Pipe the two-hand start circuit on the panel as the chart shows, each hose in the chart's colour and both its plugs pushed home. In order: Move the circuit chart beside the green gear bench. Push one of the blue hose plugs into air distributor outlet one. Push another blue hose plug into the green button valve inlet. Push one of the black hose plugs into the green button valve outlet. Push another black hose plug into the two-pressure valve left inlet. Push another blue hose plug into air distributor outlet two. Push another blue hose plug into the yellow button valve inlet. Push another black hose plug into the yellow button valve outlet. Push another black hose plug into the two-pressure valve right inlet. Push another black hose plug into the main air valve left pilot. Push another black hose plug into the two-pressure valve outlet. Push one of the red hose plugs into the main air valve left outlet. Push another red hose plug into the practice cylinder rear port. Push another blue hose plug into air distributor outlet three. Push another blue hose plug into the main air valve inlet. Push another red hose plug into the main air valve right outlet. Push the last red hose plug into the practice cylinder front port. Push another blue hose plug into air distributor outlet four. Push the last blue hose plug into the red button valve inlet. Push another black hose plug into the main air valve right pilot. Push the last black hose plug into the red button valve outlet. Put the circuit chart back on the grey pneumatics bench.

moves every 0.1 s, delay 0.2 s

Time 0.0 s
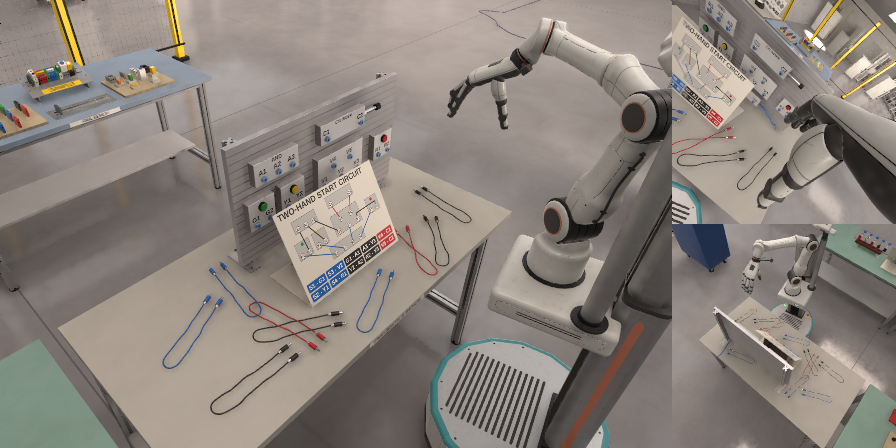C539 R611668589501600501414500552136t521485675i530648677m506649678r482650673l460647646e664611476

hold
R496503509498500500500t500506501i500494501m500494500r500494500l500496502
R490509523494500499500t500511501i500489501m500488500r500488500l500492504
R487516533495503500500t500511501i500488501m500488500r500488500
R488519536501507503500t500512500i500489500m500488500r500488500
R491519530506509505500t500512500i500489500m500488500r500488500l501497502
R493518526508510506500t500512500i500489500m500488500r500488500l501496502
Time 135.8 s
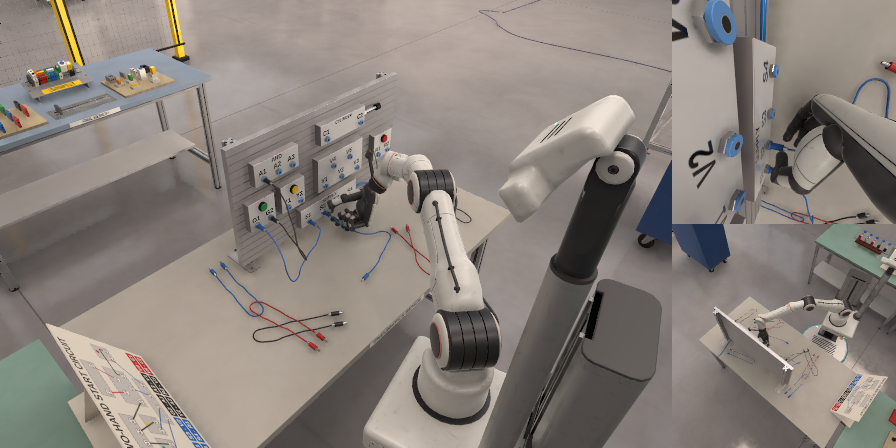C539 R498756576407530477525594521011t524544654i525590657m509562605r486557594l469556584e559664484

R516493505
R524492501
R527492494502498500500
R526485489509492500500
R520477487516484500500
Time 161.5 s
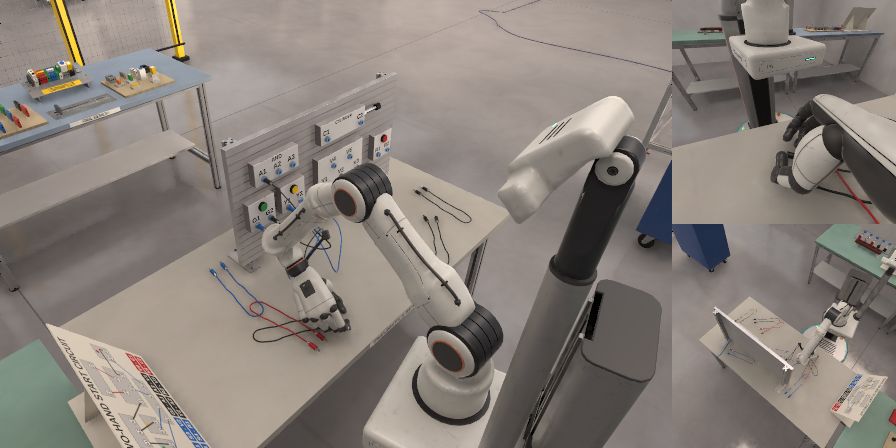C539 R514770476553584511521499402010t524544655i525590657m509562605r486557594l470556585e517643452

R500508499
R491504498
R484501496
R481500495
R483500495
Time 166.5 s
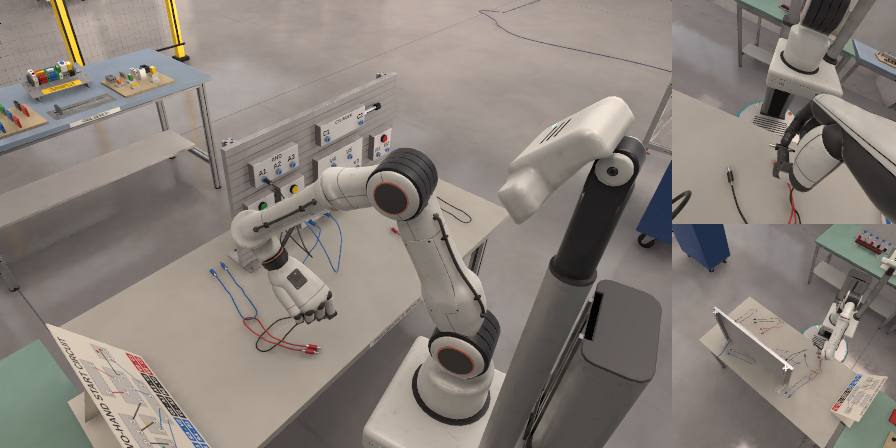C539 R490735456505597524577512437000t524551655i526577657m509564589r485561579l469559572e538613416

R502462508499485517500
R510466523498488517500
R517476537498490516500i502490495
R521485545498492514500t501508496i501493496
R523492548498493513500t502509496i502492496
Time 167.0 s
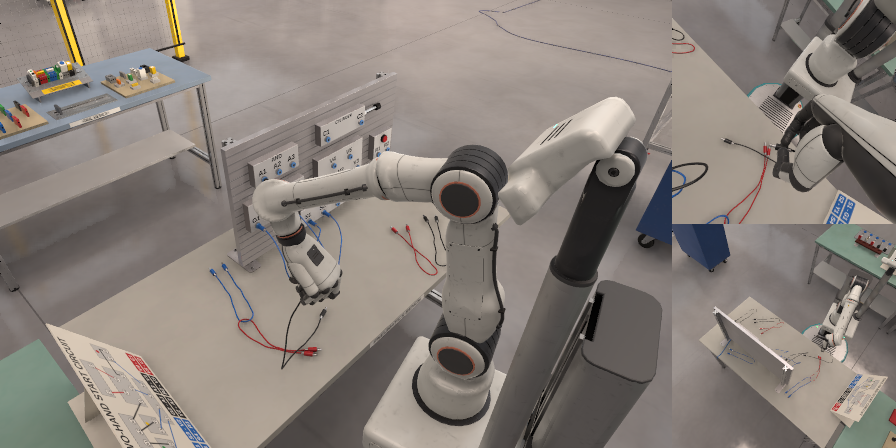C539 R488717459469593517584536459000t524551655i526577657m509564589r485561579l469559572e561607405

R523497550498493513500t502510495i502490495
R523501551499493512500t501511495
R523503551499493512500t501511495
R522505551499494513500
R520507551499494514500
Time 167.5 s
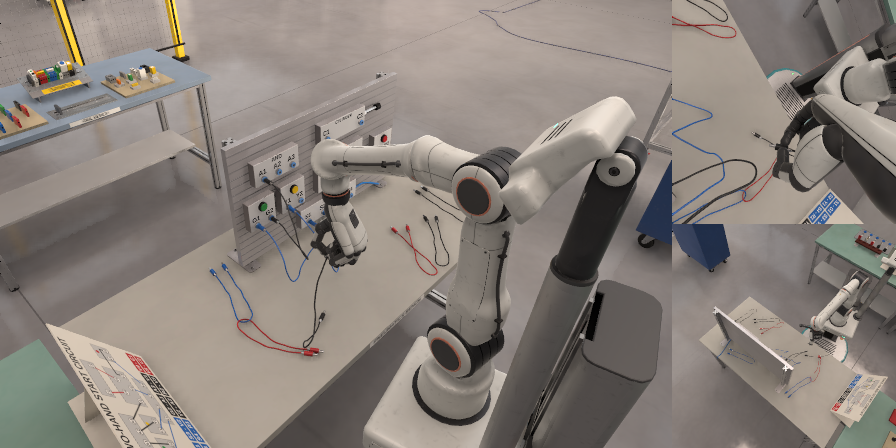C539 R499714485445583505578554469000t524551655i526577657m509564589r485561579l469559572e563607408

R518509551500495515500
R516511552499496517500
R512513552499496519500
R507516551500496521500
R500518549500496522500
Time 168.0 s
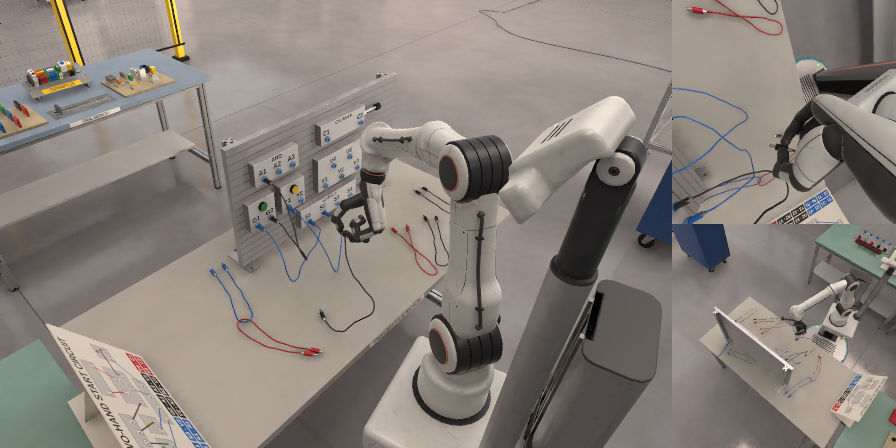C539 R508717512423563494562574475000t524551655i526577657m509564589r485561579l469559572e561612430

R492520546500496523500
R484520540501496524500
R478519534502496524500
R473517530504496524500
R470515526504496523500
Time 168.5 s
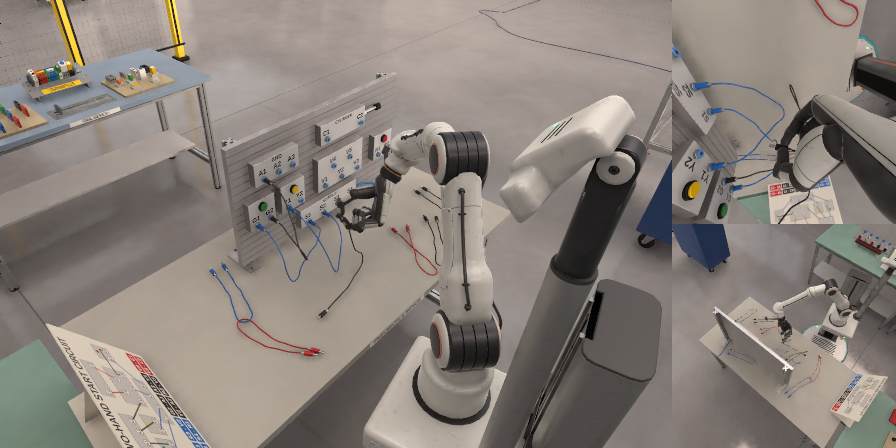C539 R503725536405526483529593479000t524551655i526577657m509564589r485561579l469559572e563629459

R471510523504497519500
R473506521504498515500
R477502517503500508500
R481501514
R484500513
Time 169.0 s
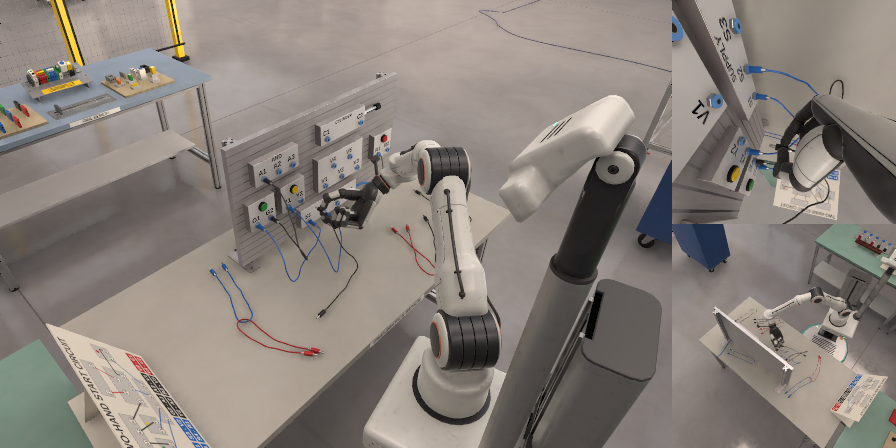C539 R489729549403495476498599487000t524551655i526577657m509564589r485561579l469559572e560646475

R487500510
R492500504
hold
hold
Rt501508497i501493497r500501499
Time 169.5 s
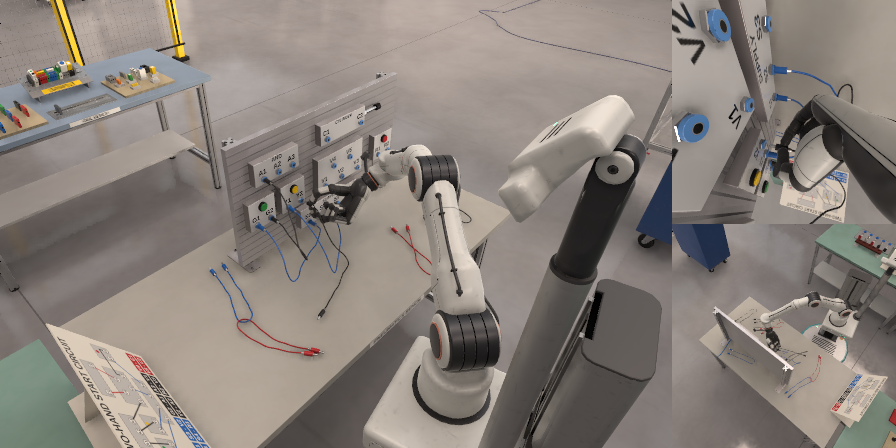C539 R482729554403494476497599487000t524551655i526577657m509564589r485561579l469559572e558651477

Rt501505498i501496498
hold
hold
hold
hold
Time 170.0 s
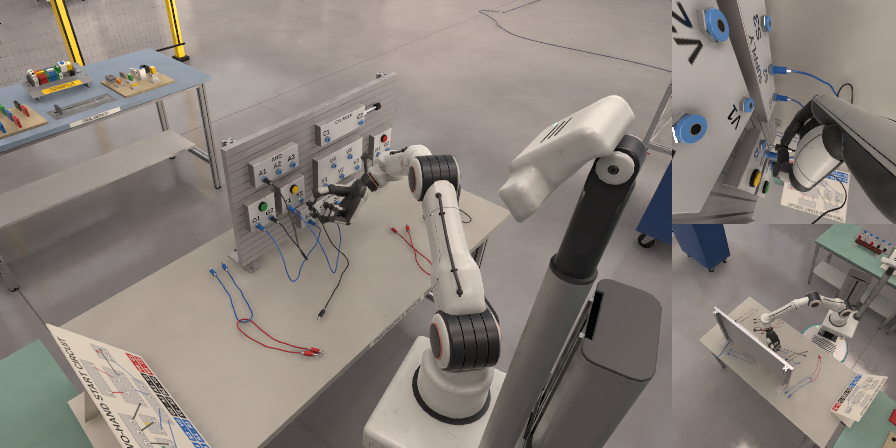C539 R482729554403494477497599487000t524551655i527578657m509564589r486561579l469559572e558651477

R500498498
hold
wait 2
R498499500499498499500
R496499501498497498500
Rt501506497i500494497
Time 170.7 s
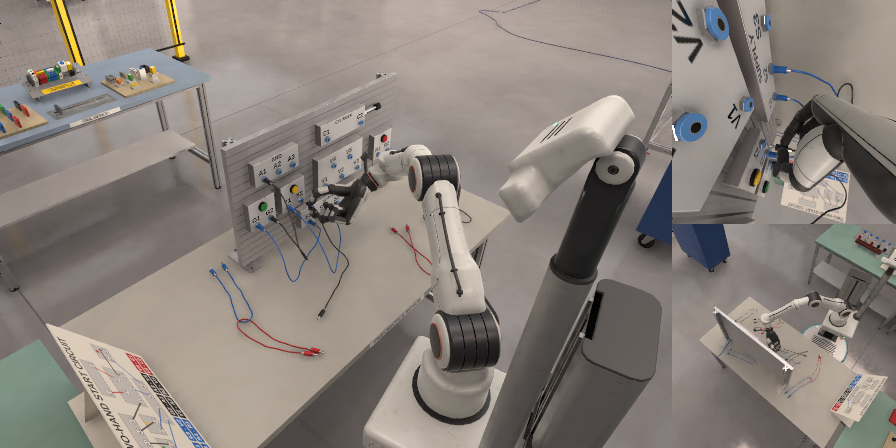C539 R482729554403494476498599486000t524551655i527578657m509564589r486561579l469559572e558651477

Rt501507497
R500499498t501506497
Ri501495497
hold
hold
R499498500
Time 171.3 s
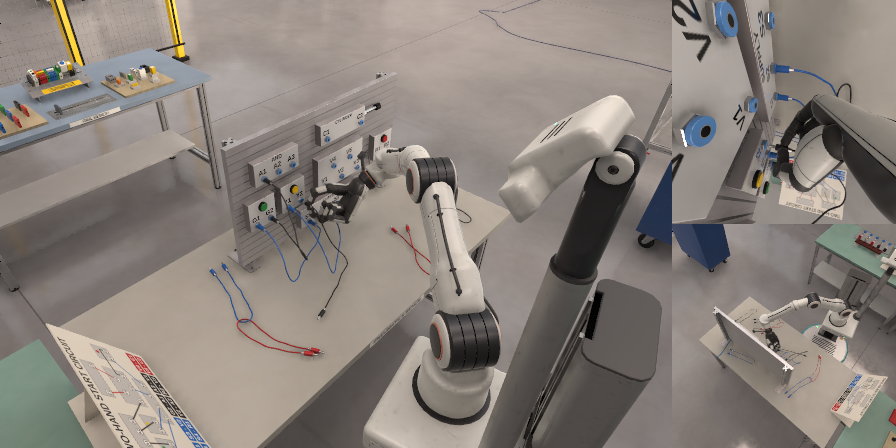C539 R481729555403495475499599485000t524551655i526578657m509564589r486561579l469559572e557653478

R498498501
R498498502
R498499501
R498499501
R498498501
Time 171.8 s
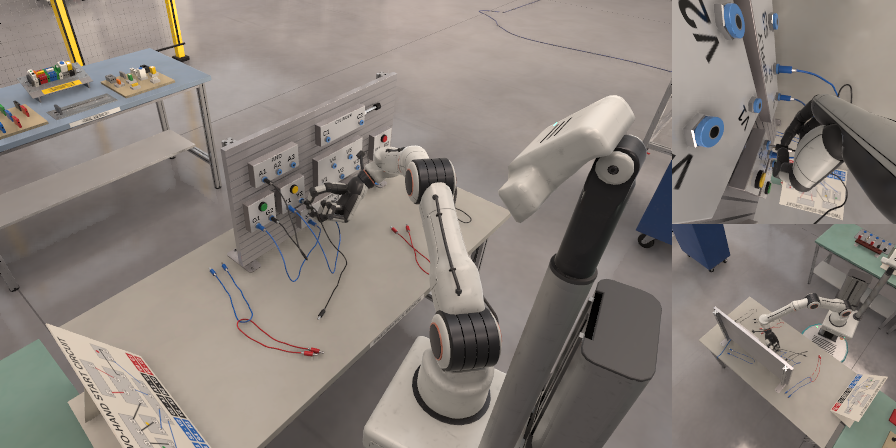C539 R480729556403495475499599485000t524551655i526578657m509564589r486561579l469559572e557654479

R499498500
hold
Rt501507497i501493497
Rt501508496i501492496
Rt502509496i502491496
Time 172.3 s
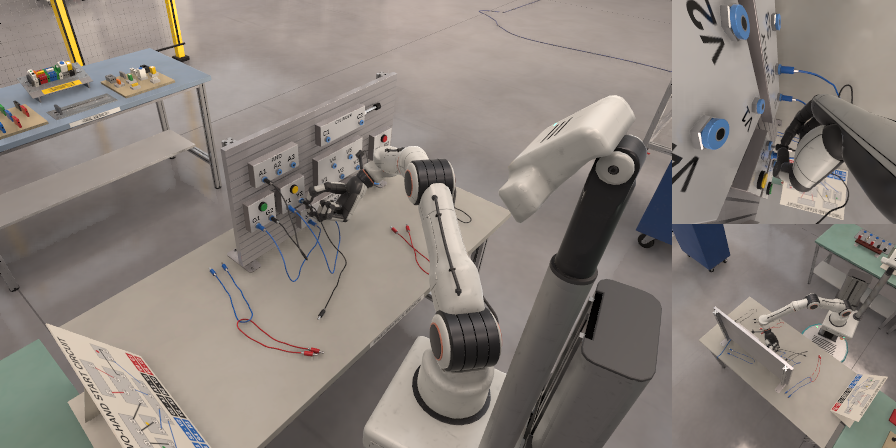C539 R479729556403495475499599485000t524551654i526578657m509564589r486561579l469559572e556655479

Rt502510495i502490495
Rt502509496i502491496
Rt502510495i502491495
Rt502513494i502488493m500500501r500500501
R499498499t503519491i503482490
R499498500t503519490i503482489
R499499500t503518491i504483490r500500499
R498499500t503519490i504481489
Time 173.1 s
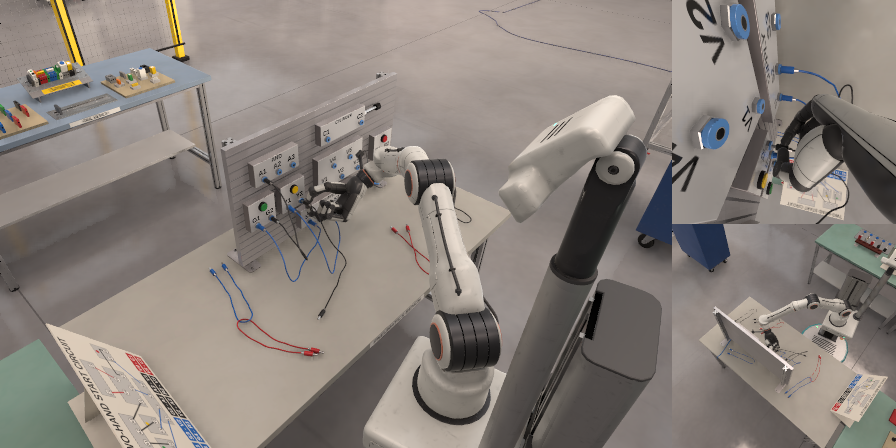C539 R479729556403495475499599485000t524552655i526578657m509564589r486561580l469559572e556655479

hold
R498499500
hold
R498499500
R496499501
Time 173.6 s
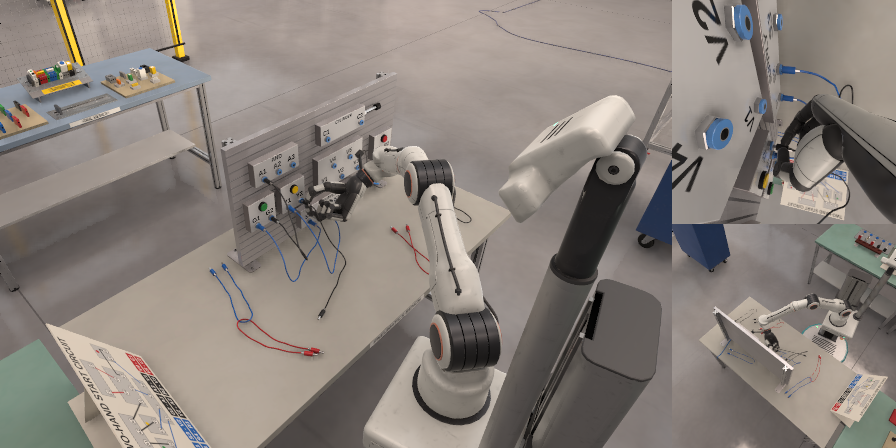C539 R479729557403495475499599485000t524552655i526578657m509564589r486561579l469559572e556655479

R494499503
R493498505
R492498505
R493498504
hold
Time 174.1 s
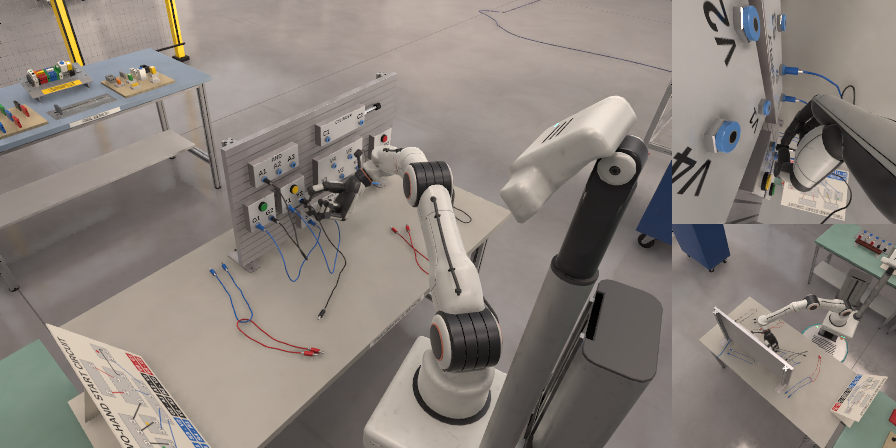C539 R477729558403496474499599485000t523552654i526578657m509564589r486561579l469559572e555658480

hold
hold
R499498499
R501498496
R502498496
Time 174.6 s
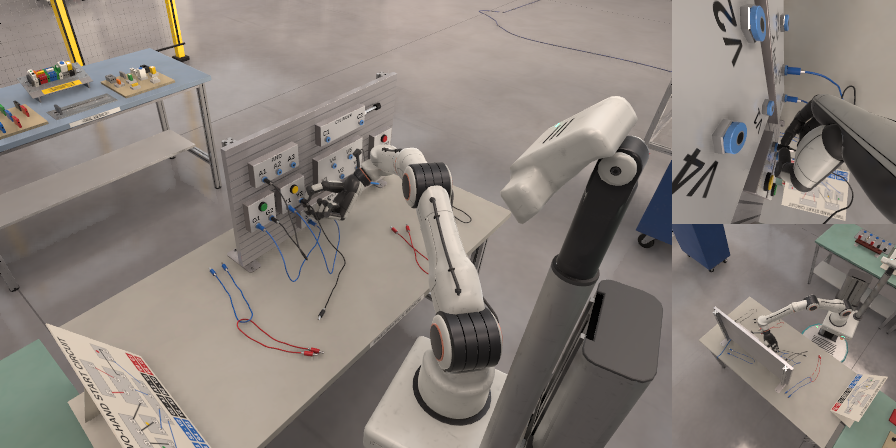C539 R477729558403496475499599485000t522552654i526578657m509564589r486561579l469559572e555657480

hold
hold
Rt502510496i502490495
Rt499500500i500499500
Rt500499500i500501500
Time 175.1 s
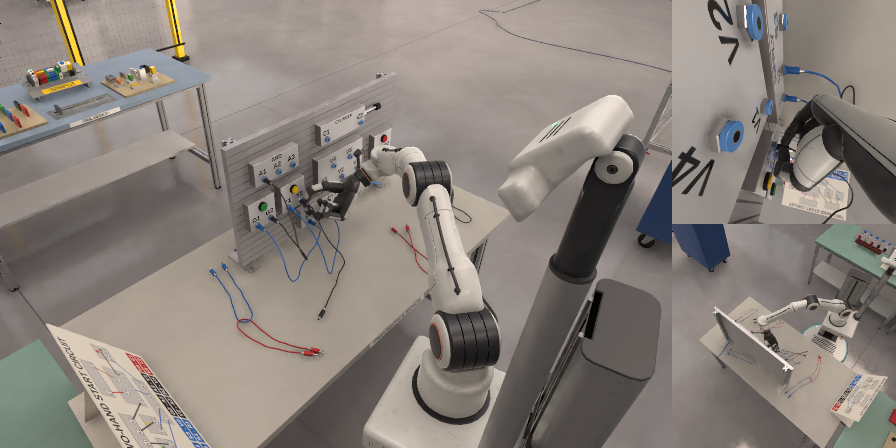C539 R477729558403495475499599485000t523552655i526578657m509564589r486561579l469559572e555656480

Rt500498500i500502500
Rt500498499i500502499
Rt500497500i500503500
Rt501492500i499510499m500498506r500498505l501498504
Rt501494500i498511499m500497510l500498505
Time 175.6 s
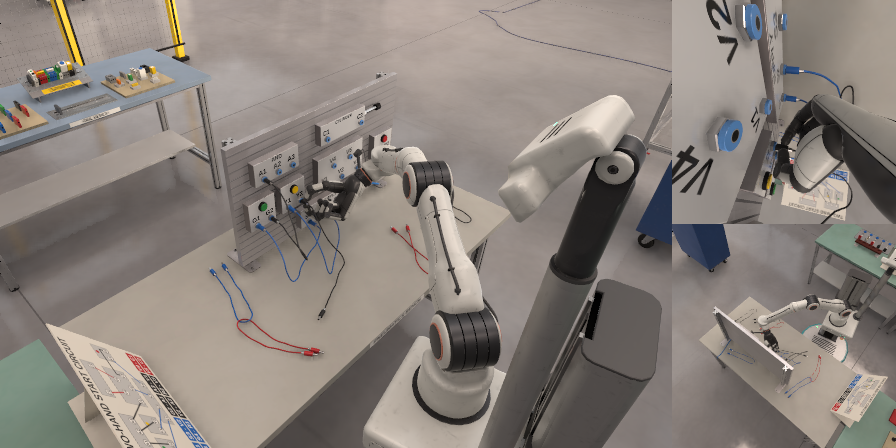C539 R478729558403495475499599485002t523550654i526581657m509564589r486561579l469559572e556656480

Rt501497500i499506499m500498511r500496506l501498509
Rm500500508r500498507l501499506
Rm500500506r500500506l500500504
Ri500499500r500500506l500500502
Rr500500503l500500502
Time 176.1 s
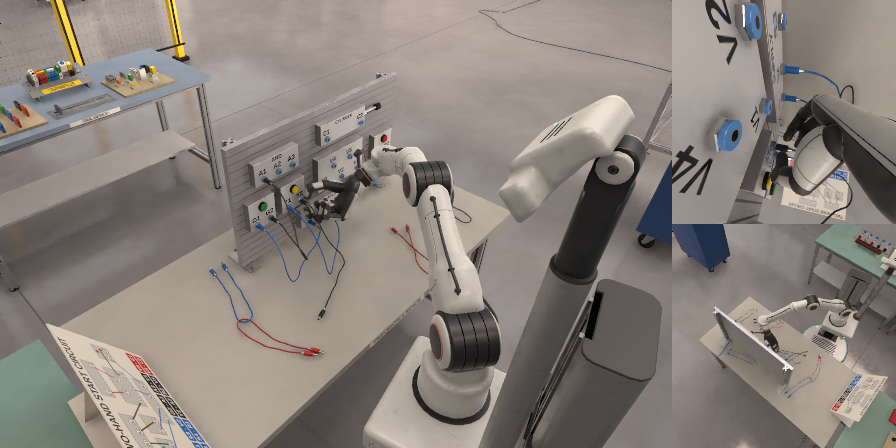C539 R478729558403495475499599485011t524544655i525590656m509562602r486557588l470556581e556656480

R501499499r500500503l501500502
Rm500501501l501500502
Rl501499501
R505499501
R512500504
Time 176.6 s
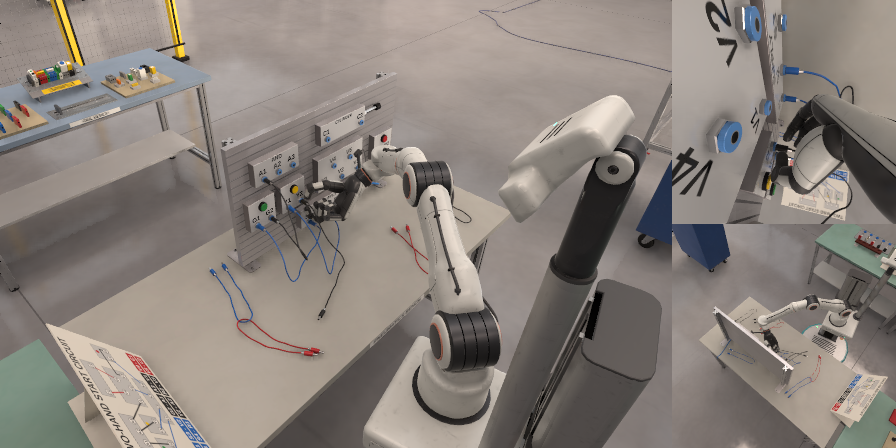C539 R478729558403495475499599485010t524544655i525590656m509562605r486557594l470556584e556657480

R521501503
R527501498
R533494498500505501500
R537481506499514501500
R542473511498523501500
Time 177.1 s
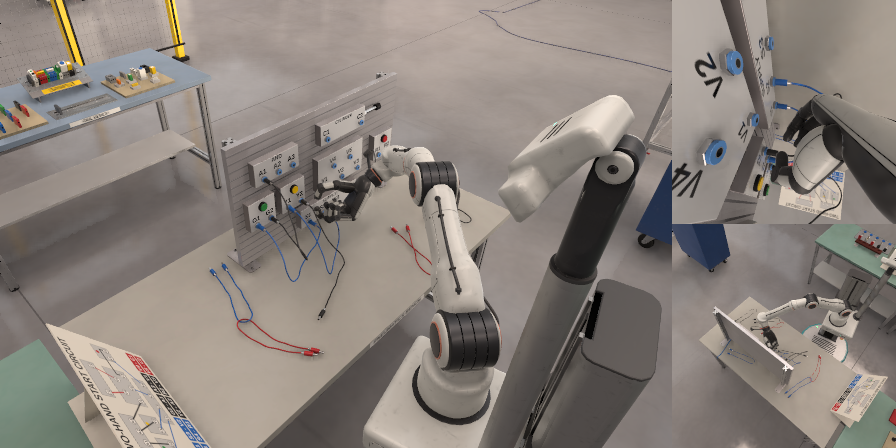C539 R488730559403495476499599485010t524544655i525590656m509562605r486557594l470555584e559657481

R546474511496527502500
R549481507495529503500
R548489501495529505500
R543499494494529507500
R537507490493529509500
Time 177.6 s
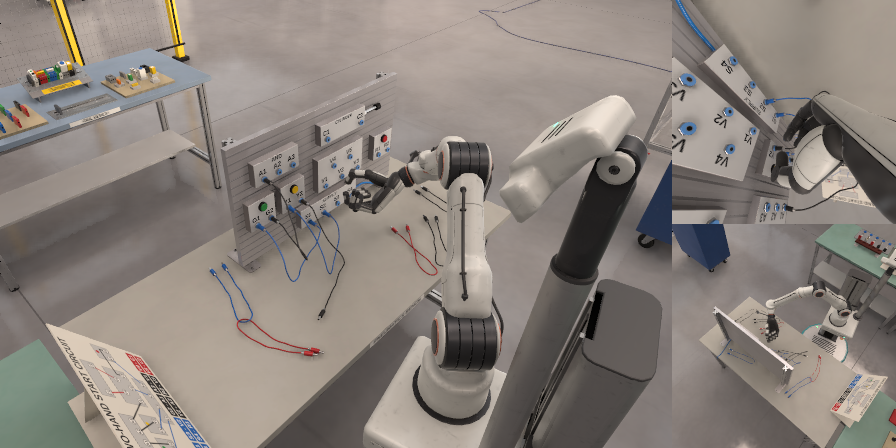C539 R511718567403490522486597482010t524544655i525590656m509562605r486557594l470555584e571637468

R530514486492528511500
R523518484491528511500
R517521481491527510500
R512523478490527510500
R508525476489528509500
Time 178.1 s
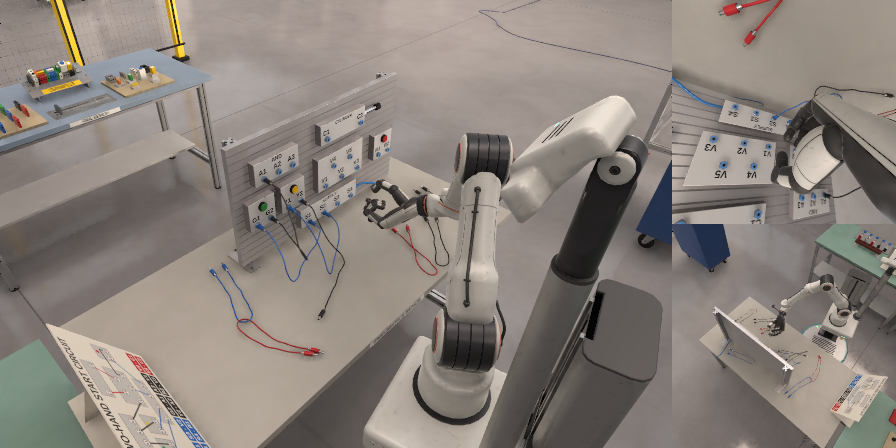C539 R531725563435481574456589484010t524544655i525590656m509562605r486557594l470555584e575624454

R504525475488528507500
R501523472487527506500
R500521470485527506500
R498517469484526506500
R495514469482525507500
